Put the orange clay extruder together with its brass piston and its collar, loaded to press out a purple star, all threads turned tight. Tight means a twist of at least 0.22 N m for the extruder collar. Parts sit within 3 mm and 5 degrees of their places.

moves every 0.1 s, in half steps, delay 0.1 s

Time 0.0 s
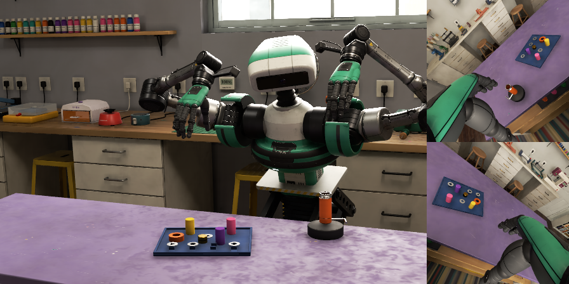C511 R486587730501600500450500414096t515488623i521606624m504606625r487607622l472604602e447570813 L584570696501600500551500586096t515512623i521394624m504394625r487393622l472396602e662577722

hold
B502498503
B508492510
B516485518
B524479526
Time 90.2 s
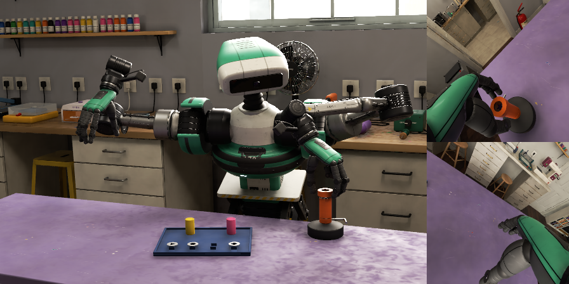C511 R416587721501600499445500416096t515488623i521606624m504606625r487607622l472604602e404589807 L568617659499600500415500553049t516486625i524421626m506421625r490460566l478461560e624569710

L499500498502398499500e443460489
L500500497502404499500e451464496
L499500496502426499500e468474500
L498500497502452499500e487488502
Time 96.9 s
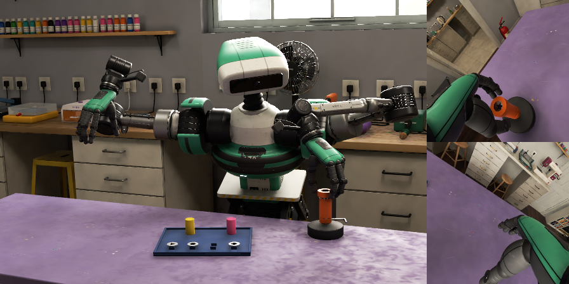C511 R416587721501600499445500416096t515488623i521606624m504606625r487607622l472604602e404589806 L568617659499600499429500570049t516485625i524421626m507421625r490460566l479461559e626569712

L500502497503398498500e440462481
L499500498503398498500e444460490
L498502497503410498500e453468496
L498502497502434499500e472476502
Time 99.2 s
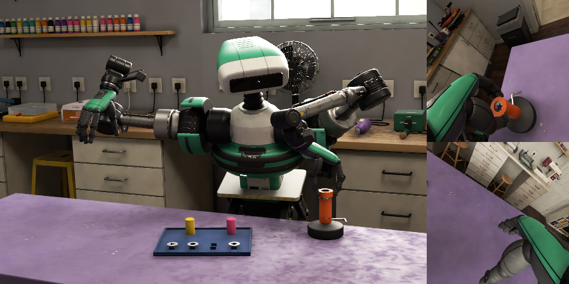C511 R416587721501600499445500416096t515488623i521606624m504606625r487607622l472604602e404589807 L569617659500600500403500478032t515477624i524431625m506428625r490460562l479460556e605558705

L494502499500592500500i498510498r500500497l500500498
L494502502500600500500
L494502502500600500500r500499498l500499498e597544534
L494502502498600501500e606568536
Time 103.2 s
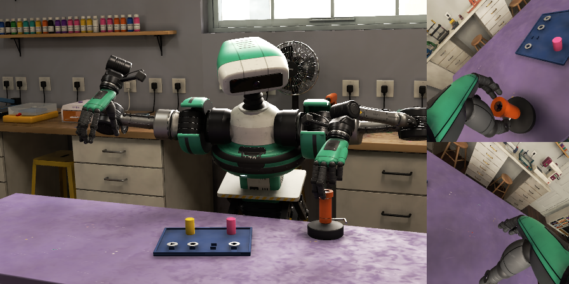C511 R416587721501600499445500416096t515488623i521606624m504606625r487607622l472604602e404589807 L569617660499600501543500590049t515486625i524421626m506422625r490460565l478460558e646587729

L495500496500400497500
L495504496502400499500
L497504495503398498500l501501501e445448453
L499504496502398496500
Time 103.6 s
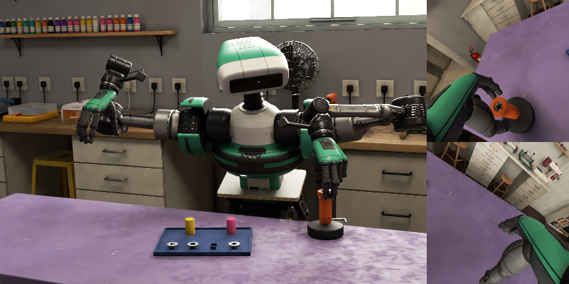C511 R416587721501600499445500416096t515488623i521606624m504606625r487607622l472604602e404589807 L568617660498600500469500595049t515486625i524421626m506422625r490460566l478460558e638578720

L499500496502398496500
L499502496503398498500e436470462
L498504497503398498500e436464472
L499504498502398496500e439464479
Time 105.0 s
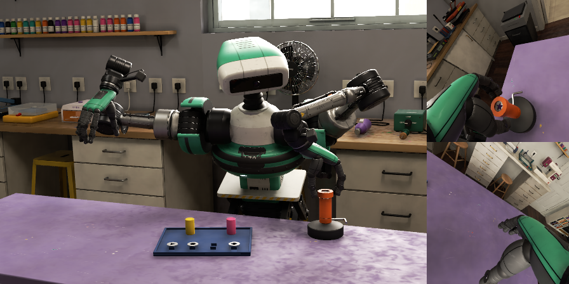C511 R416587721501600499445500416096t515488623i521606624m504606625r487607622l472604602e404589807 L568617659500600500406500467049t515485625i524422626m506422625r490460566l479461559e604558705

Lt500495500i500505500m500505500
Lt500495500i500506500m500505500
Li500506500m500501500
Lt500495500i500503500
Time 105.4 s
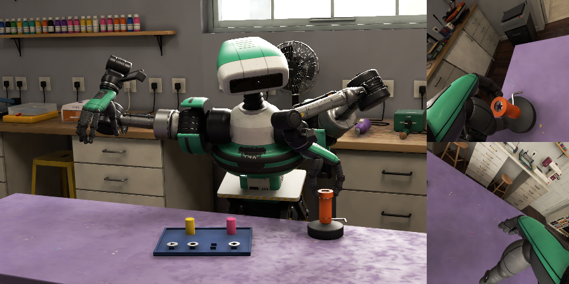C511 R416587721501600499445500416096t515488623i521606624m504606625r487607622l472604602e404589807 L569617659500600500405500467037t515480625i524428626m506427626r490460566l479461559e604558705

L496502498t500497499m500503499
Lt500491498i499505499m500507498r500500499l500500499
Lt501486497i499509498m500509498r500500497l500500497
L496502498500502500500t501486497l501500497
L496502498500514500500t501485497i499509498m500509498r500500497
L496502498500530500500m500509497r500500497l501499498
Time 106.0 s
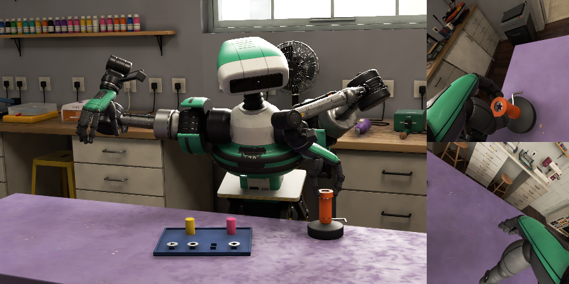C511 R417587721501600499445500416096t515488623i521606624m504606625r487607622l472604602e404589807 L569617659500600500405500468033t516477624i524430626m506428626r490460563l479461557e604558705

L494502499500560500500t500484496i499509498l500500498e541492523
L494502499500592500500m500510497r500500497l500500498
L493502500500608500500t500483496i499510498r500500497l500500498
L494502502500612500500l500499498e601542536
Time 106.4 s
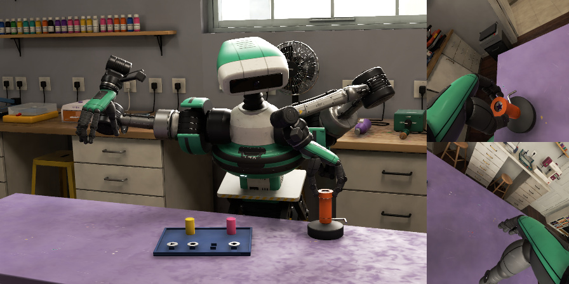C511 R416587721501600499445500416096t515488623i521606624m504606625r487607622l472604602e404589807 L568617659500600500401500511032t516477624i524430626m506429626r491460561l479461554e610557708

L494502502500612500500r499499498l500499498e614574537
L494502502498612501500e613588546
L494502502498610501500e608596556
L497500502498610501500r500499499l500499499
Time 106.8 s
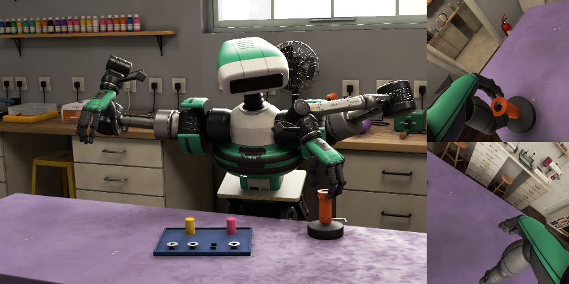C511 R417587720501600499445500416096t515488623i521606624m504606625r487607622l472604602e404589807 L568617659500600501441499581032t516476624i525431626m506428626r490459558l479460552e629568714

L497500502498612501500
L497502502498612501500
L498502501498610501500t502483496r500499499
L500500500498606501500
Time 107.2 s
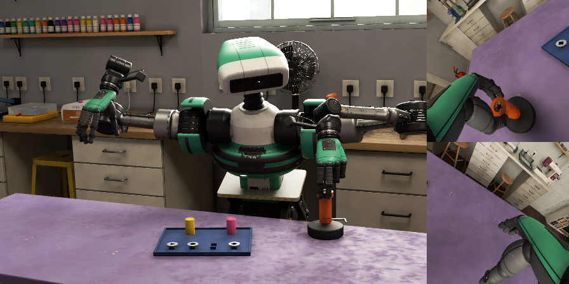C511 R417587721501600499445500416096t515488623i521606624m504606625r487607622l472604602e404589807 L568617660501600501521499598032t515476624i525431626m506428626r490459557l478459551e644584726

L499500498500604503500
L499502498501606502500
L500502497501606502500e488492486
L500502497500608500500
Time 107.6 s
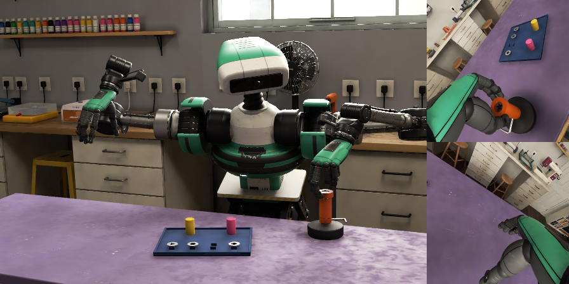C511 R416587721501600499445500416096t515488623i521606624m504606625r487607622l472604602e404589807 L569617660501600500584499554032t516477625i525431626m506429626r490458556l478459551e646587728

L499502496500610500500
L499502496501612502500e451474444
L499502496501594502500
L499502496500564500500
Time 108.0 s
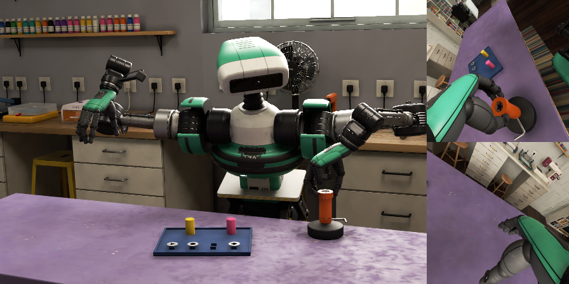C511 R416587721501600499445500416096t515488623i521606624m504606625r487607622l472604602e404589807 L569617660500600500597500475032t517477625i525431626m506429626r490458556l478459551e637581717

L498502497500534497500t498483496r500499499
L498502497500514497500
hold
hold
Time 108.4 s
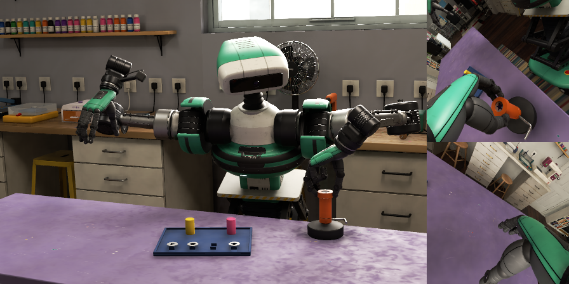C511 R417587721501600499445500416096t515488623i521606624m504606625r487607622l472604602e404589807 L569617660499600500584501446032t517477625i525431626m506429626r490457556l478459551e631580711

L498502497499502498500t498488497i498506498m500507498
Lt500496499i499502499m500502499
L498502497502488499500t500501500i500499500m500499500
L498502497502468499500t500501500i500499500m500499500
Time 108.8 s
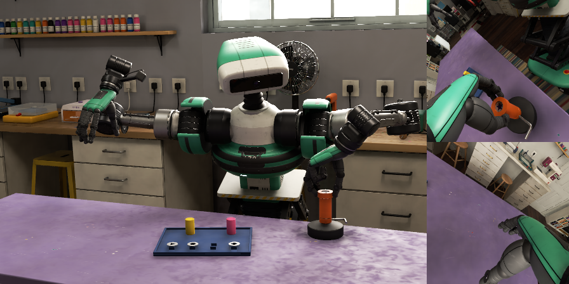C511 R416587721501600499445500416096t515488623i521606624m504606625r487607622l472604602e404589807 L569617660499600499583500445033t517477625i524430626m506429626r490457556l478459551e630580711

L499502498499438498500t500502500i500498500m500498500
L497502500499412498500t500502500i500498500m500498500e563520568
L496502501500400500500t500506500i500493500m500494500r500501502l500501502
L496502501500398500500t499506500i499491500m500494500r500502504l500501503
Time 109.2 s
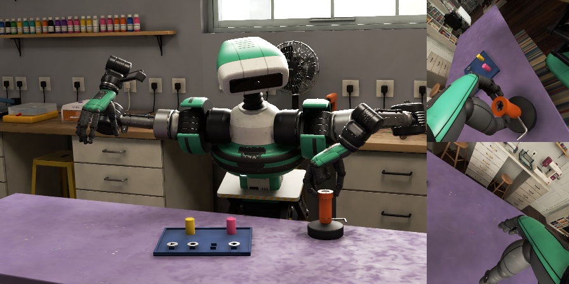C511 R416587721501600499445500416096t515488623i521606624m504606625r487607622l472604602e404589807 L569617660500600500599500484038t517480625i525427626m506426626r490457556l478459551e638582718

L496502501500400500500t498504500i499494500
L494502499500400500500i499498500r500501506l501501505
L494500499500400500500i500501500m500500499
L494502499500400500500r500501504l500500503
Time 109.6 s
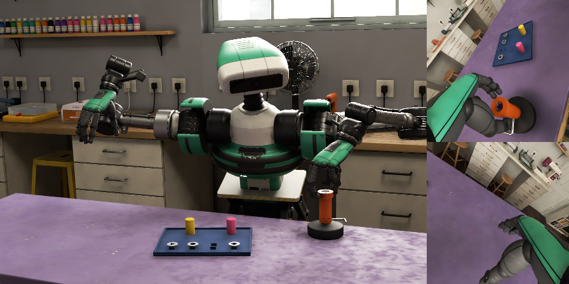C511 R416587721501600499445500416096t515488623i521606624m504606625r487607622l472604602e404589806 L569617660500600500582499557050t516485625i524420626m506420626r490459560l478460555e646587728

L494502499499398498500r500500502l500500502e501492504
L493502497499398498500r500500502l500500502
L495502496499400498500r500500502
L497504495500400497500e462456460
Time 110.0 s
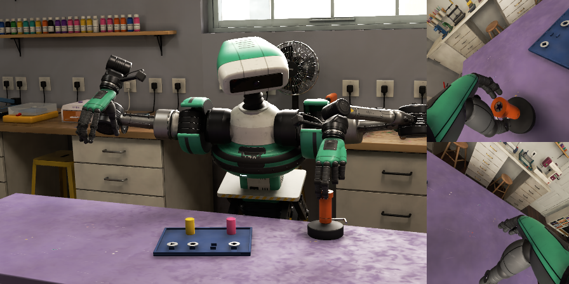C511 R417587721501600499445500416096t515488623i521606624m504606625r487607622l472604602e404589807 L568617660499600500521500598049t515485625i524421626m506421625r490460565l478461558e644584726

L497504495502398496500
L498502494502398496500e443452454
L499502496502398499500
L499502496502398499500e438470460
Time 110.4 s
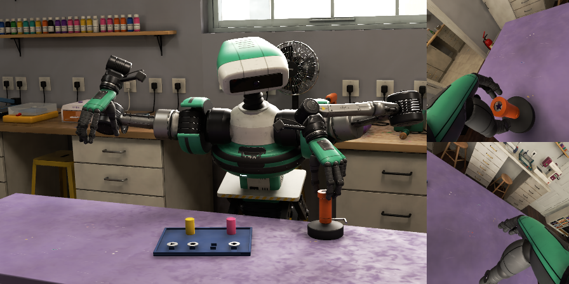C511 R416587721501600499445500416096t515488623i521606624m504606625r487607622l472604602e404589807 L568617659499600500448500585049t515485625i524421626m506421625r490460566l479461559e632572715

L498504497502398496500e437464469
L499502498504398495500e438462478
L499502498503400498500e445464487
L499502496502404499500e451464496
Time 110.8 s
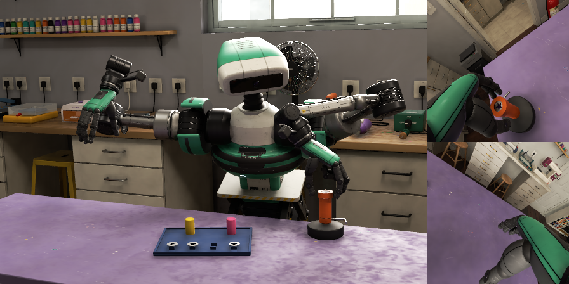C511 R416587721501600499445500416096t515488623i521606624m504606625r487607622l472604602e404589807 L568617659499600500403500526049t515485625i524421626m506421625r490460566l479461559e615564706

L499500496502426499500e470474502
L499500498502452499500e488486504
L499502498502476499500
hold
